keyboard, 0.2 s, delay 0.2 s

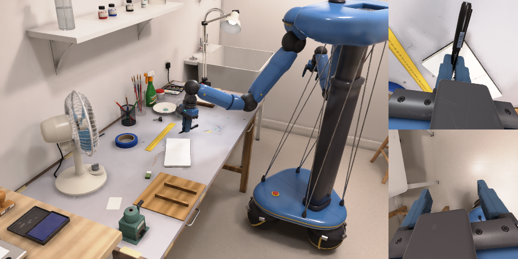R 824 799 2240, -2 90 43, 94 16 -30, 80. L -24 830 1505, -11 99 -5, 70 4 -72, 9. Base. Camera 1660, 1 48 87, 100 -2 0

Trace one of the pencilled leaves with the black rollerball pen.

L> d8 r4 w39 i2 q11 j4 x9
